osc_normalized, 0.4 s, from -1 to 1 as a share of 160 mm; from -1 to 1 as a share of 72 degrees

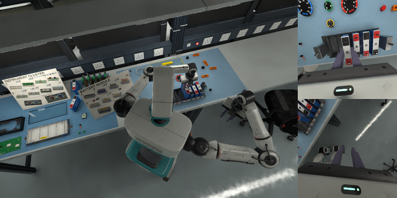R 331 -337 1063, 1 0 -100, -25 -97 0, 33. L 547 -18 881, 0 -1 -100, 70 -72 1, 26. Base. Camera -219 -116 2004, 41 25 -87, 48 -88 -3

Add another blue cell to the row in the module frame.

[0.000, 0.000, 0.000, 0.000, 0.000, 0.000, 0.48, 0.004, 0.002, -0.217, 0.000, 0.000, 0.000, 0.78, 0.000, 0.000, 0.000]
